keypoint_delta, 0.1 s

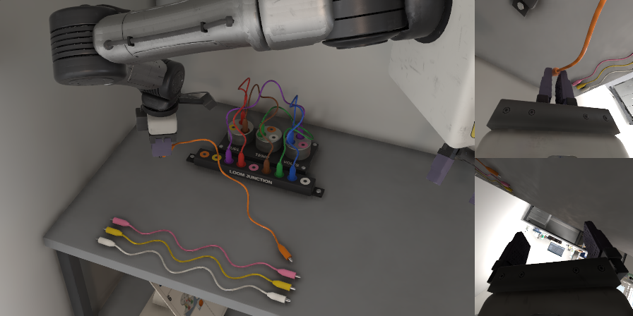R 398 844 863, -48 71 -52, 85 52 -7, 94. L -159 879 1023, -7 100 -1, 19 1 -98, 11. Base. Camera 1827, 0 66 75, 100 0 0

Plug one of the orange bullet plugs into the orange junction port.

R500500500 L498502515544498522543498500 B500500500
